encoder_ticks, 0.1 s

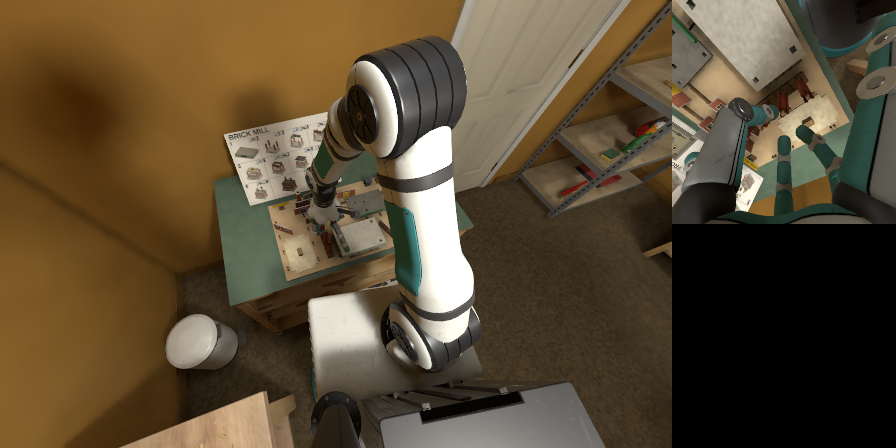R joints -20 27 125 0 27 -80, 453 142 159, 0 0 -100, -17 99 0, 32, tips 0 -24 146, 113 -36 129, 14 20 146, -14 20 147, -113 -37 129. Torso joints 830. Base. Camera 9 178 920, 50 -8 -86, -16 -99 0
1824,2359,3475,2045,2359,1140,32,0,-24,146,113,-36,129,14,20,146,-14,20,147,-113,-37,129,830,0,0,2048

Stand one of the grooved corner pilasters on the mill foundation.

1822,2370,3473,2047,2347,1141,32,0,-24,146,113,-36,129,14,20,146,-14,20,146,-113,-36,130,830,0,0,2048
